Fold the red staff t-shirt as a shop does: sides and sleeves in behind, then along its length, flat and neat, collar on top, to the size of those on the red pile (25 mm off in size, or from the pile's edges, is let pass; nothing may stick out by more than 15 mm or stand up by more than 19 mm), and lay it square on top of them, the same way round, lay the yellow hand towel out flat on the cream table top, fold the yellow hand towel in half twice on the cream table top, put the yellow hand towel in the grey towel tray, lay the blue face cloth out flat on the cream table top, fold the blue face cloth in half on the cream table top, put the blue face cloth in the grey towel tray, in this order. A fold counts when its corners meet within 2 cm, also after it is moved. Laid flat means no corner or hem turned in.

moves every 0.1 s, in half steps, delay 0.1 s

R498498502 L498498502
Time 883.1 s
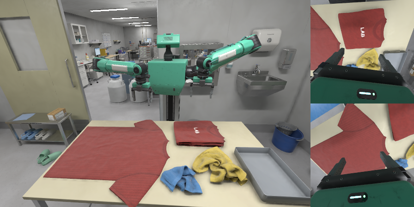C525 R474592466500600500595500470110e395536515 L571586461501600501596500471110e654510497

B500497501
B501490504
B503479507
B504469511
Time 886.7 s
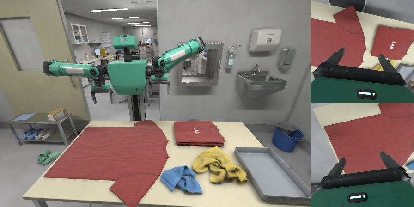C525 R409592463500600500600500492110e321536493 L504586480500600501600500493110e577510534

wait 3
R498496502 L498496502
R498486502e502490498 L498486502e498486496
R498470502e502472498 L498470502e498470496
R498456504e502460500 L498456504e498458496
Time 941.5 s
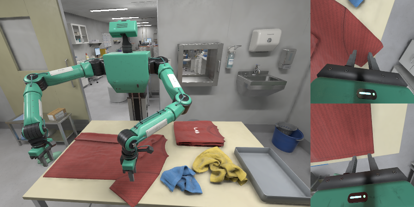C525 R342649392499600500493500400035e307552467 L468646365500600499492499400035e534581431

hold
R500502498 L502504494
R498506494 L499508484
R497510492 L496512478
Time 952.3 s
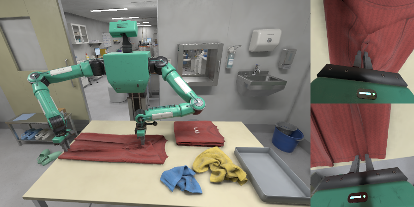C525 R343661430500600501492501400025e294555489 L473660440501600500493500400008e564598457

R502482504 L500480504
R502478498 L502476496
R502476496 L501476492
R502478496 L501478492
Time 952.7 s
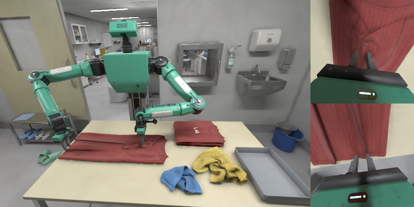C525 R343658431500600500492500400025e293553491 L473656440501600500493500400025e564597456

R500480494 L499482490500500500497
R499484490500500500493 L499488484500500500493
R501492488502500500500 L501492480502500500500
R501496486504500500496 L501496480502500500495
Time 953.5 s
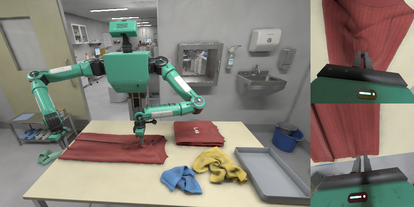C525 R343654426501600503493503400010e294552488 L472652432501600503493503400010e562594452

R501500488502500502500 L499500480502500500500
R501500488502500502497 L499500480502500500497
R501498486e509496481 L501500480
R501498488502500500495 L501500480500500500495
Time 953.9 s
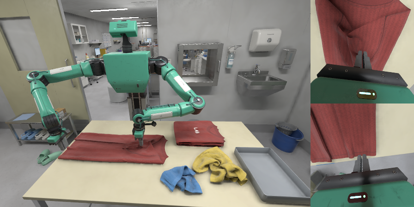C525 R343654423500600504493504400004e295552485 L472652427501600504492504400004e560594450

R501498488 L501500480
R501500488 L500500478502500502500
R501500490 L499500482
R501498492 L499500488
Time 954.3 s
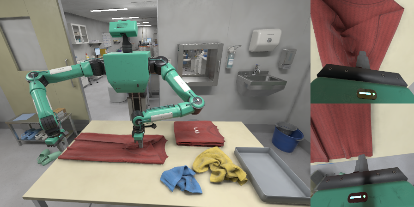C525 R343654420500600505493505400000e296552483 L472653423501600505492505400000e559593449

L502498494
R502498502500500500500 L502498500
hold
hold
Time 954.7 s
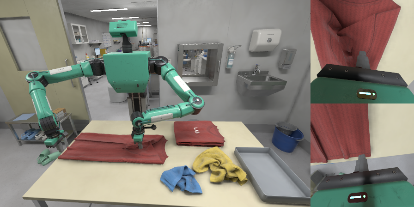C525 R343654418501600505493505400000e297553482 L472653420501600505492505400000e559593449

L502506504
L501512508
L501516512
L501518512500498500500
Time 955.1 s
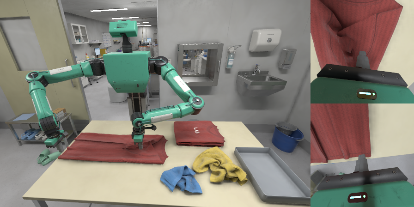C525 R343654419501600505493505400000e297553482 L472654421501600505492505400000e559594449

L503520512
L503520512
L501518512
L501514510
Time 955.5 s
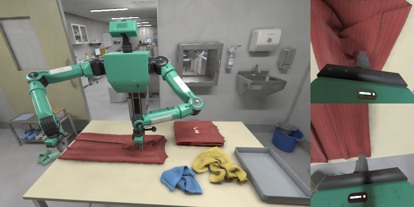C525 R343654419501600505493505400000e297553482 L472659424501600506493506400000e559596451

hold
hold
hold
L502500502
L502502502
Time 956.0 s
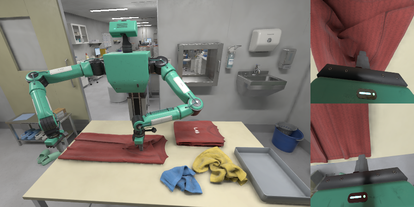C525 R343654419501600505493505400000e297553482 L472661425501600506493506400000e559597452

hold
L500502502
L500502502
L502502502
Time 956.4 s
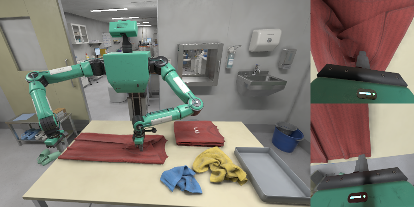C525 R343654419501600505493505400000e297553482 L471662425501600506493506400000e559597452

L502502502
hold
L500502502
hold
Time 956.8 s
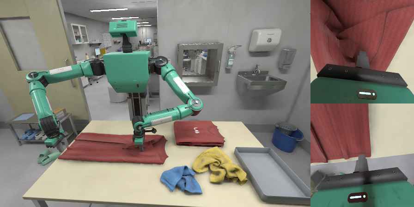C525 R343654419501600505493505400000e297553482 L472662425501600506493506400000e559597452

L502502502
L502500502
hold
hold
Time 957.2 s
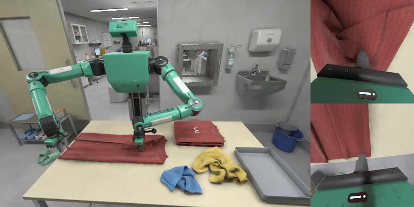C525 R343654419501600505493505400000e297553482 L472663425501600506493506400000e559597452

L503498510500500500518
L503498518500500500527
L501498518
L501498514498500500513
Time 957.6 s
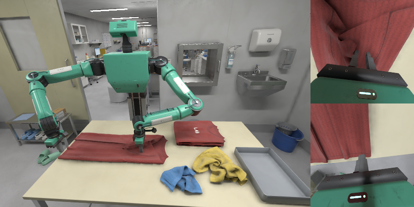C525 R343654419501600505493505400000e297553482 L472662427501600506493506400027e559598453

L503498512
L503498512500500500509
L501498512
L501498512500500500509
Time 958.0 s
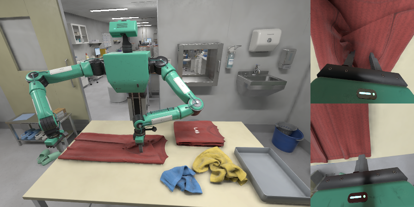C525 R343654419501600505493505400000e297553482 L472662429501600505493505400045e560598453

L503498512
L503498512500500500509
L503500512
L503500512500500500509
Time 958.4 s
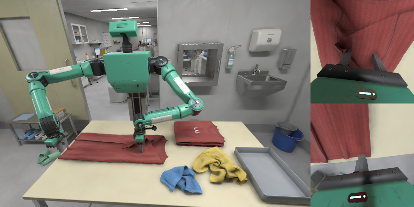C525 R343654419501600505493505400000e297553482 L472662432501600505493505400063e560598454

L503498512
L501498512500500500509
L501498512
L503498512500500500509
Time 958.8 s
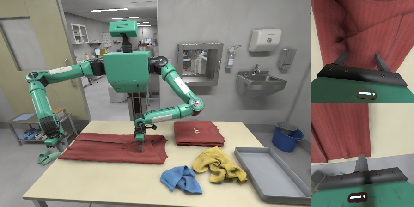C525 R343654419501600505493505400000e297553482 L472662434501600505493505400081e561598455

L503500512
L503500512500500500509
L503498512
L501498512500500500509
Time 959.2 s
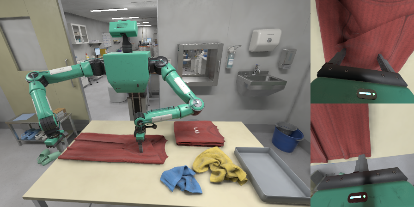C525 R343654419501600505493505400000e297553482 L472662436501600505493505400099e562599456

L501498512
L501498510
L503498508
hold
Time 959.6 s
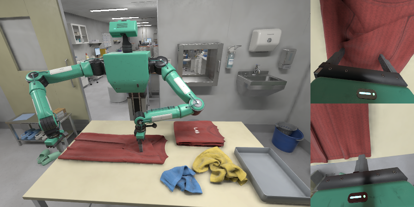C525 R343654419501600505493505400000e297553482 L472662438501600505493505400108e562599456

hold
hold
R502494502 L500488500
R504490502 L500474500500500502497
R512484501500502500500 L500456496500502502500
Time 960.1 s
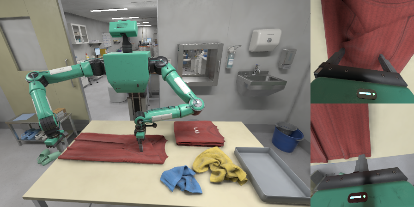C525 R343654419501600505493505400000e297552482 L472661438501600505493505400108e562599456

R520480501500504500510 L501444492500506502495
R524484498500516500508 L499458486500516502500
R528490498500528502511 L495480482500528500493
R534494500500532502500 L488492475500532500500
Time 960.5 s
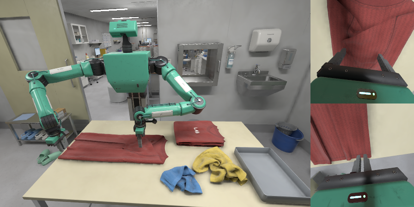C525 R347651418501600505487505401007e297552481 L472651436500600505487505401100e563595453

R538494499498532500505 L482494467498532502492
R542494501498532500500 L477494461498532502500
R548494503498532502505e516500473 L471494454498534500493
R554494500498532502500 L464494446498534500500
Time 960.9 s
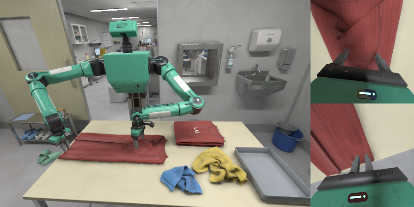C525 R354650418501600504463504407016e299553478 L468650429500600504463504407085e558592448

R558494500498534500505 L462494439498532502493
R560494500498532500500 L457494435498530502500
R562496502498530502505 L453496433496530502494
R564496502500530500500 L451496431496530500500
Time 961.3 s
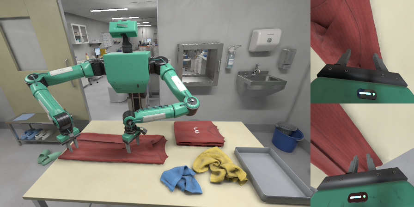C525 R367649417501600502441503419026e304554471 L459650415501600504441503419071e548590440

R564496502500528500504 L453496431498528500495
R564496500498526500500e535506459 L453496431498526502500
R564498500498524500503 L453496429498524502494
R562496502498522502500 L451496429498522502500
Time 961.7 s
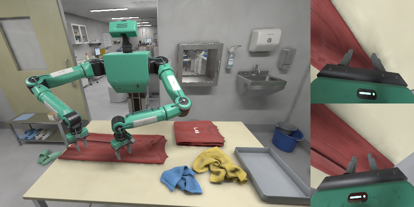C525 R382649417501600501424502435038e312556461 L447649398501600502423502436054e530586432

R562498502500522502503 L451496429498522500496
R562498500498522500500 L451498433496520500500e420478479
R562498502498520500503 L451498431496520502496
R558496502500518500500 L455498435498518502500
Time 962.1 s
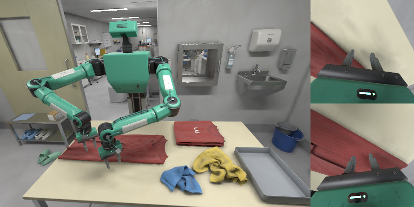C525 R394649416500600501415501448041e318559456 L437649384501600502415502448050e517583428

R552498500500516500500 L460496443498516500500
R538498501498512500500 L471496460498512500500
R524498502498508500500 L484498475498508502500
R512496503 L495498490
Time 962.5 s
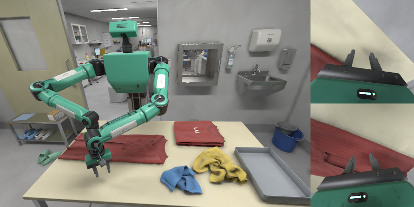C525 R405649416500600500409500458044e325561450 L428649371501600502409501459046e501579427

L500498500498500500500
R502498502
hold
L502498502
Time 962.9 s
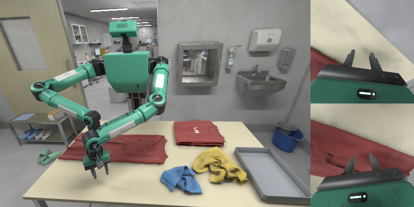C525 R407649416500600500409500460044e326562450 L427649369500600501408500460046e499579427

hold
B499500497
B496499486
B492498471
B488497458
